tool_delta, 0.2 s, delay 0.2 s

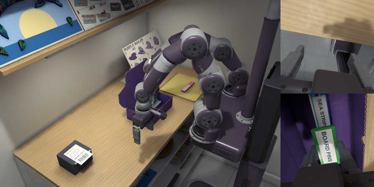R 34 872 1207, 0 100 0, 81 0 -58, 44. L -6 787 836, -1 100 0, 57 0 82, 94. Base. Camera 962, -2 56 83, 100 3 0

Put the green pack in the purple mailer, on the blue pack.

R499500541501499500490 L500501500 B500500500
